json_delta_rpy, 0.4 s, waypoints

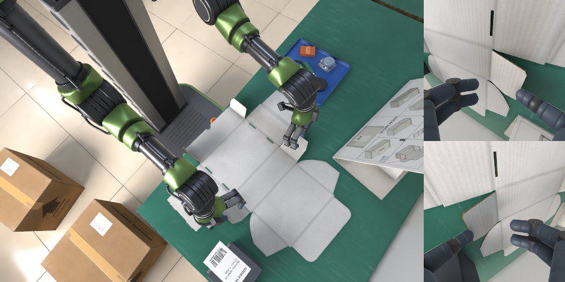R 587 -207 54, 38 40 -83, 8 89 46, 50, tips 0 -38 131, 12 29 131, -12 29 131. L 612 98 52, 31 -45 -84, 8 89 -45, 51, tips 0 39 132, 12 -29 130, -12 -29 130. Base. Camera 627 -229 846, -29 18 -94, 76 64 -11

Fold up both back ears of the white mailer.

{"right": {"position": {"x": 3.3, "y": 46.5, "z": 30.7}, "rotation": {"roll": 5.9, "pitch": -0.1, "yaw": 0.1}, "grip": 0.26, "thumb": {"thumb_x": 0.0, "thumb_y": 16.8, "thumb_z": -4.0}, "index": {"index_x": 0.0, "index_y": 0.5, "index_z": -0.1}, "middle": {"middle_x": 0.0, "middle_y": 0.5, "middle_z": -0.1}}, "left": {"position": {"x": -4.3, "y": -47.7, "z": 31.5}, "rotation": {"roll": -6.0, "pitch": 0.7, "yaw": -0.1}, "grip": 0.26, "thumb": {"thumb_x": 0.0, "thumb_y": -18.0, "thumb_z": -5.1}, "index": {"index_x": 0.0, "index_y": -0.1, "index_z": -0.1}, "middle": {"middle_x": 0.0, "middle_y": -0.1, "middle_z": -0.1}}, "base": {"forward": 0.1, "left": 0.1, "turn_left": 0.0}}
